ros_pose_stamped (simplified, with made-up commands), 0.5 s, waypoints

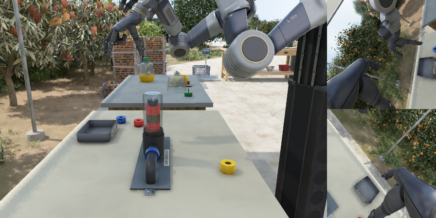R 547 -226 313, 0 0 -100, 100 0 0, 96, tips 15 -12 123, 23 106 124, 6 106 125, -10 40 66, -21 39 60. L 542 -46 434, 51 -4 -86, -41 87 -28, 96, tips 15 12 123, 23 -106 124, 6 -106 125, -10 -40 66, -21 -39 60. Base. Camera 717 707 369, -31 -91 -27, -95 32 -1
right_pose: {position: {x: 0.5473, y: -0.2256, z: 0.3129}, orientation: {x: -0.707, y: -0.707, z: 0.000, w: 0.002}}
right_gripper: {position: 0.0960}
right_thumb: {thumb_x: 0.0151, thumb_y: -0.0123, thumb_z: 0.1230}
right_index: {index_x: 0.0232, index_y: 0.1055, index_z: 0.1243}
right_middle: {middle_x: 0.0061, middle_y: 0.1063, middle_z: 0.1253}
right_ring: {ring_x: -0.0096, ring_y: 0.0402, ring_z: 0.0657}
right_little: {little_x: -0.0212, little_y: 0.0388, little_z: 0.0599}
left_pose: {position: {x: 0.5419, y: -0.0455, z: 0.4342}, orientation: {x: -0.243, y: 0.933, z: -0.086, w: 0.250}}
left_gripper: {position: 0.0960}
left_thumb: {thumb_x: 0.0151, thumb_y: 0.0123, thumb_z: 0.1230}
left_index: {index_x: 0.0233, index_y: -0.1056, index_z: 0.1243}
left_middle: {middle_x: 0.0060, middle_y: -0.1062, middle_z: 0.1253}
left_ring: {ring_x: -0.0098, ring_y: -0.0398, ring_z: 0.0658}
left_little: {little_x: -0.0213, little_y: -0.0388, little_z: 0.0596}
base: {forward: 0.0000, left: 0.0000, turn_left: 0.000}

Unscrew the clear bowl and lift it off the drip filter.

right_pose: {position: {x: 0.5473, y: -0.2251, z: 0.3131}, orientation: {x: -0.707, y: -0.707, z: 0.000, w: 0.002}}
right_thumb: {thumb_x: 0.0149, thumb_y: -0.0120, thumb_z: 0.1231}
right_index: {index_x: 0.0226, index_y: 0.1056, index_z: 0.1243}
right_middle: {middle_x: 0.0054, middle_y: 0.1063, middle_z: 0.1253}
right_ring: {ring_x: -0.0097, ring_y: 0.0402, ring_z: 0.0663}
right_little: {little_x: -0.0207, little_y: 0.0388, little_z: 0.0596}
left_pose: {position: {x: 0.5133, y: 0.0048, z: 0.3036}, orientation: {x: -0.261, y: 0.965, z: -0.001, w: -0.001}}
left_thumb: {thumb_x: 0.0150, thumb_y: 0.0120, thumb_z: 0.1231}
left_index: {index_x: 0.0226, index_y: -0.1057, index_z: 0.1242}
left_middle: {middle_x: 0.0055, middle_y: -0.1062, middle_z: 0.1253}
left_ring: {ring_x: -0.0098, ring_y: -0.0397, ring_z: 0.0665}
left_little: {little_x: -0.0207, little_y: -0.0388, little_z: 0.0601}
base: {forward: -0.0002, left: 0.0002, turn_left: 0.000}
